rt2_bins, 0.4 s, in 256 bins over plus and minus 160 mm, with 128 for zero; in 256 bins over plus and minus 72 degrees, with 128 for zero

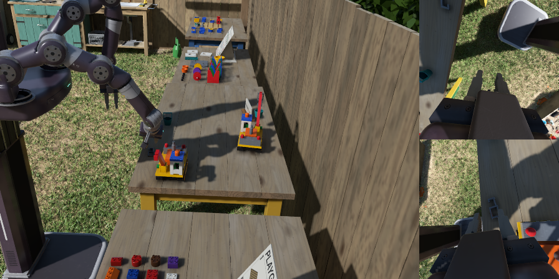R 477 96 900, -16 64 -75, 98 5 -17, 39. L 270 268 982, 0 0 -100, -98 -22 1, 30. Base. Camera 731 -1386 1677, 1 89 -46, 100 1 4

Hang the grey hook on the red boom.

0 126 140 107 136 115 135 149 128 128 128 128 128 128 173 128 128 128
